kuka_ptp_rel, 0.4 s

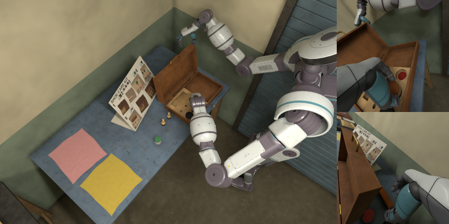R joints 46 14 16 86 30 -96 -28, 769 -386 206, -4 12 -99, 94 35 1, 60, tips 22 17 153, 30 98 155, 6 98 155. L joints 50 40 -62 112 55 -58 -4, 548 11 67, 0 0 -100, -44 90 0, 44, tips 21 -25 154, 30 -89 155, 5 -90 155. Torso joints 553. Base. Camera 351 987 1608, 20 -48 -85, -93 -38 0

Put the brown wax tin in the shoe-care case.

L: PTP_REL {A1 -0.76, A2 -0.13, A3 -0.31, A4 -0.73, A5 -0.71, A6 1.05, A7 -0.51}
L: GRIP(29.0)
